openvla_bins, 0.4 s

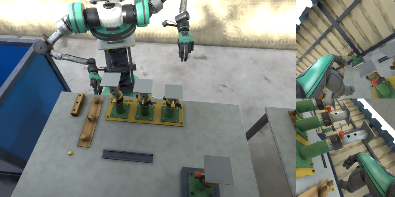R -328 -39 1171, -8 100 -1, 58 4 -81, 40, tips 15 19 124, 23 75 125, 7 74 126, -10 41 66, -21 39 60. L 187 -227 1000, 4 90 43, -5 -43 90, 66, tips 15 -6 124, 24 -87 125, 6 -88 125, -10 -40 66, -21 -39 60. Base. Camera 1074, -1 -58 -81

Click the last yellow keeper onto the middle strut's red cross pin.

85 181 112 161 99 140 107 128 128 128 128 128 128 128 128 128 128 128 128 128 128 128 128 128 128 128 128 128 176 128 128 128 128 128 128 128 128 128 128 128 128 128 128 128 128 128 128
